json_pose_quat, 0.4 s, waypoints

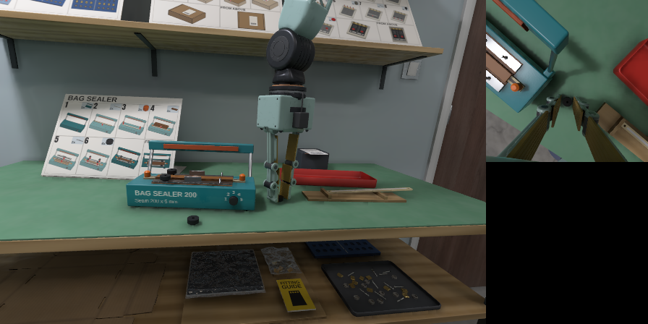R 361 -451 31, 0 0 -100, -89 -45 0, 33. Base. Camera 540 101 237, -14 -96 -23, -99 13 4
{"arm": {"position": [0.361, -0.451, 0.031], "rotation": [0.001, -0.851, 0.525, 0.000], "gripper": 0.033}, "base": [0.000, 0.000, 0.000]}

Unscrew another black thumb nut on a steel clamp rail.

{"arm": {"position": [0.370, -0.450, 0.078], "rotation": [0.000, -0.801, 0.598, -0.001]}}
